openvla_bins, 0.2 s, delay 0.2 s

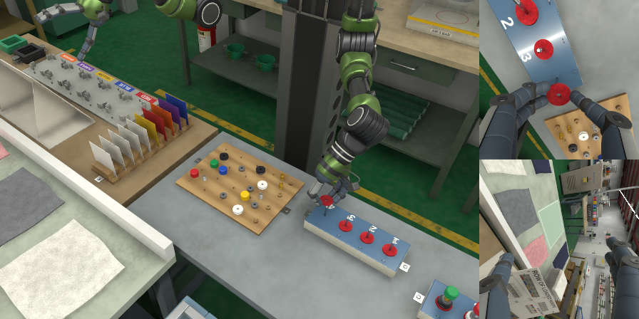R -474 -326 1064, -70 71 -9, -36 -46 -81, 126, tips 0 -75 146, 12 74 147, -12 74 147. L 230 103 1046, 1 72 69, -91 29 -29, 28, tips 0 23 145, 12 -20 146, -12 -22 147. Base. Camera 897, -1 -72 -69

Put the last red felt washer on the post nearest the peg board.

128 128 128 128 128 128 255 128 128 128 128 128 128 128 128 128 128 128 128 128 128 128 25 128 128 128 128 128 128 128 128 128 128 128 128
